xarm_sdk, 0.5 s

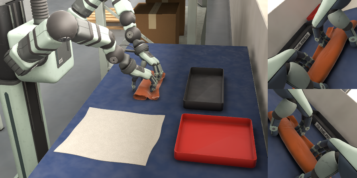R 478 -37 14, 1 20 -98, 96 27 7, 57, tips 12 -4 104, 18 67 105, 4 66 105, -10 63 102. L 482 49 14, 0 -19 -98, -93 35 -7, 49, tips 12 -3 104, 17 -65 105, 3 -65 105, -11 -65 102. Base. Camera 752 -1247 606, -23 87 -43, 97 24 -4
right.set_servo_cartesian([478.3, -36.7, 13.6, 176.1, -10.9, 106.6])
right.set_gripper_position(605)
right.move_thumb(12.3, -3.7, 103.9)
right.move_index(17.7, 66.8, 105.2)
right.move_middle(3.8, 65.7, 105.0)
right.move_ring(-10.2, 62.8, 101.7)
left.set_servo_cartesian([482.0, 48.8, 13.9, -176.1, -10.3, -111.5])
left.set_gripper_position(516)
left.move_thumb(12.2, -3.1, 103.9)
left.move_index(17.3, -64.6, 105.3)
left.move_middle(3.4, -64.6, 105.1)
left.move_ring(-10.6, -64.8, 102.1)
base.move(0.0, 0.0, 0.0)

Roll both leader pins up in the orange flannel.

right.set_servo_cartesian([478.0, -36.4, 10.0, 175.7, -10.9, 106.6])
right.set_gripper_position(394)
right.move_thumb(12.1, -1.0, 104.2)
right.move_index(17.7, 59.6, 105.3)
right.move_middle(3.8, 56.8, 105.1)
right.move_ring(-10.2, 55.2, 101.7)
left.set_servo_cartesian([482.3, 48.8, 10.7, -175.8, -10.4, -111.5])
left.set_gripper_position(275)
left.move_thumb(12.9, -10.7, 104.4)
left.move_index(17.4, -56.2, 105.6)
left.move_middle(3.4, -55.4, 105.2)
left.move_ring(-10.6, -55.2, 102.1)
